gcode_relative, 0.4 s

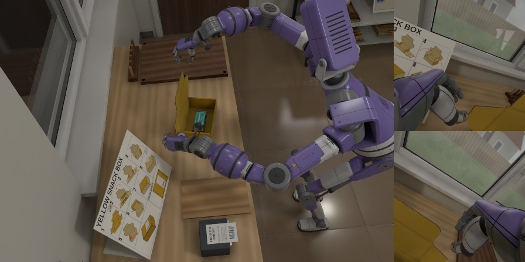R 687 -254 295, 14 -2 -99, 98 -14 14, 27, tips 15 26 124, 21 68 126, 4 68 125, -13 68 121. L 733 64 173, 14 -80 -58, -98 -20 4, 27, tips 15 -26 125, 21 -68 125, 4 -68 125, -13 -68 122. Base. Camera 537 999 1429, 6 -60 -80, -100 -1 -7

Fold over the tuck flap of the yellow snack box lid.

T1 G91 G1 X5.4 Y44.3 Z-13.2 A0.0 B0.0 C0.0 S26.4
T2 G91 G1 X0.0 Y0.0 Z0.0 A0.0 B0.0 C0.0 S26.5
